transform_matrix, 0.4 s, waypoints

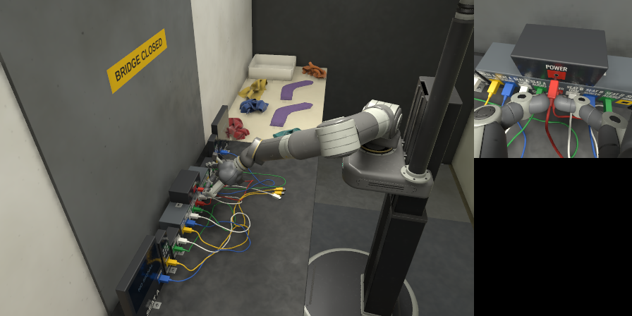R 671 191 123, 74 18 -65, 18 -98 -7, 5, tips 0 -17 159, 30 126 156, 0 12 161, -30 125 156. Camera 225 1206 1047, 24 -78 -58, -96 -27 -3
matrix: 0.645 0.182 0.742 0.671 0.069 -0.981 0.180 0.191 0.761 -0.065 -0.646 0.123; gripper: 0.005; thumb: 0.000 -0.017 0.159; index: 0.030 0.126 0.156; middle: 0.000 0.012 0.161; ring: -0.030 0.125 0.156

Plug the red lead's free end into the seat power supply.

matrix: 0.645 0.181 0.743 0.672 0.068 -0.981 0.180 0.190 0.761 -0.066 -0.645 0.123; gripper: 0.000; thumb: 0.000 -0.007 0.153; middle: 0.000 -0.003 0.152
